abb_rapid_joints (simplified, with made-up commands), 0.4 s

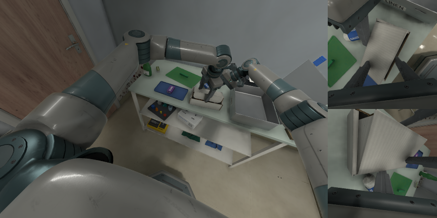R joints 76 14 -74 46 -72 75 18, 778 -14 751, -7 61 -79, -9 78 62, 0. L joints 93 13 -97 86 82 -82 22, 682 6 795, 20 3 -98, -77 -62 -18, 84. Torso joints 548. Base. Camera 125 31 1267, 57 25 -78, 41 -91 0
T_ROB_R: MoveAbsJ [76.4,14.0,-74.4,45.5,-72.1,74.9,18.1], v10, fine, tool0;
T_ROB_R: g_MoveTo 0.0;
T_ROB_L: MoveAbsJ [93.4,13.4,-97.1,86.4,81.6,-82.2,22.2], v10, fine, tool0;
T_ROB_L: g_MoveTo 83.9;
Set_torso [548.1];
Set_base [0.0,0.0,0.0];

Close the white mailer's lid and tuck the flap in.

T_ROB_R: MoveAbsJ [76.4,13.9,-74.4,45.2,-72.0,75.2,17.9], v10, fine, tool0;
T_ROB_L: MoveAbsJ [90.3,11.0,-94.0,74.2,92.3,-86.4,11.6], v150, fine, tool0;
T_ROB_L: g_MoveTo 93.1;
Set_base [0.1,0.0,0.0];
